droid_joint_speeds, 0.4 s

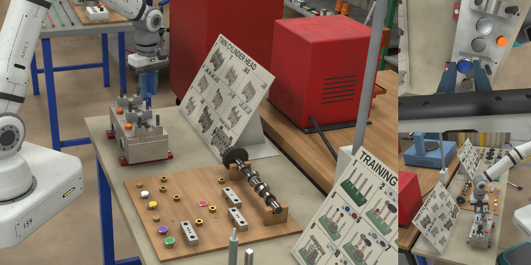R joints -75 21 105 0 54 100, 192 483 179, 0 0 -100, -43 -90 0, 25. Torso joints 491. Base. Camera 1042 -884 871, -40 80 -46, 89 46 2

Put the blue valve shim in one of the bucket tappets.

[-0.38, 0.18, -0.13, -0.01, -0.05, 1.01, 1.00, 0.000, 0.000, 0.000, 0.000]
